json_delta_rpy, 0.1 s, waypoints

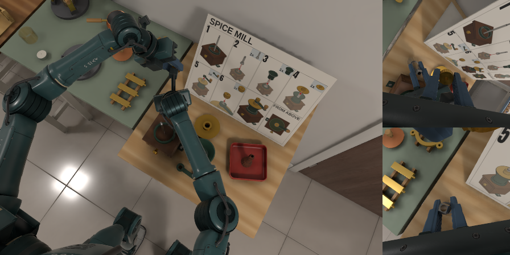R 605 160 87, 39 38 -84, 70 -72 0, 17. L 643 158 221, 30 -41 -86, 36 -79 50, 25. Base. Camera 304 -106 927, 27 17 -95, 52 -86 0

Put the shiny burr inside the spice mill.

{"right": {"position": {"x": 0.0, "y": 0.0, "z": 41.0}, "rotation": {"roll": -0.1, "pitch": -0.1, "yaw": -0.5}, "grip": 0.08}, "left": {"position": {"x": -0.2, "y": 0.0, "z": 0.3}, "grip": 0.14}, "base": {"forward": 0.4, "left": 0.3, "turn_left": 0.0}}
